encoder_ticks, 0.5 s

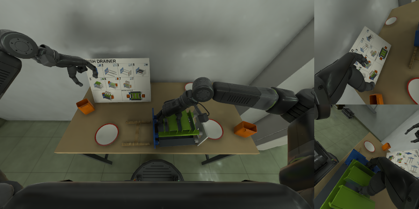R joints 79 47 -89 122 91 -54 -22, 327 -60 162, 0 -2 -100, -6 100 -2, 59, tips 15 9 125, 24 83 125, 6 83 125, -10 43 56, -22 42 51. L joints 60 66 -37 102 86 -78 -7, 480 337 292, 0 0 -100, -82 57 0, 61, tips 15 -9 124, 23 -85 125, 6 -84 125, -10 -40 66, -22 -39 59. Torso joints 307. Base. Head 0 52. Camera 81 1 629, 59 0 -81, 0 -100 0
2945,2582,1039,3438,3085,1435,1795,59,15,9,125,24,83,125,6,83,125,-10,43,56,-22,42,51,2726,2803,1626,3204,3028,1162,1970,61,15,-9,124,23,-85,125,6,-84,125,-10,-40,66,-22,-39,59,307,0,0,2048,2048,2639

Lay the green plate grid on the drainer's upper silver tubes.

2946,2584,1021,3436,3078,1450,1790,45,15,11,124,24,82,125,6,82,125,-10,43,56,-22,42,51,2726,2803,1626,3204,3028,1161,1970,61,15,-8,124,24,-85,125,6,-84,125,-10,-41,66,-21,-39,59,307,0,0,2048,2048,2637
